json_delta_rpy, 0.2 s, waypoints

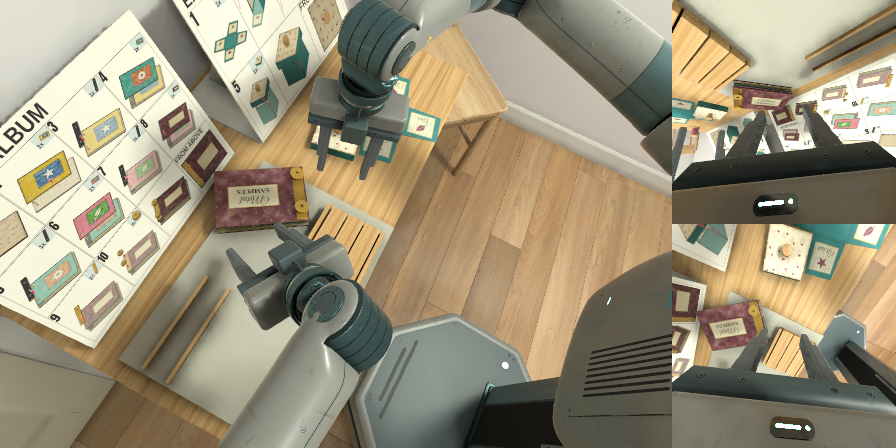R 549 -100 140, 0 0 -100, -94 -35 0, 60. L 585 92 139, 64 -31 -70, 43 90 -1, 68. Base. Camera 433 277 732, 11 -42 -90, -86 -50 13

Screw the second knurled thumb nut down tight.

{"right": {"position": {"x": -0.4, "y": 0.2, "z": 0.1}, "rotation": {"roll": 0.0, "pitch": 0.1, "yaw": 0.0}}, "left": {"position": {"x": 4.6, "y": -3.2, "z": -5.7}, "rotation": {"roll": -4.7, "pitch": 4.6, "yaw": -0.2}, "grip": 0.84}, "base": {"forward": 0.0, "left": 0.1, "turn_left": 0.0}}
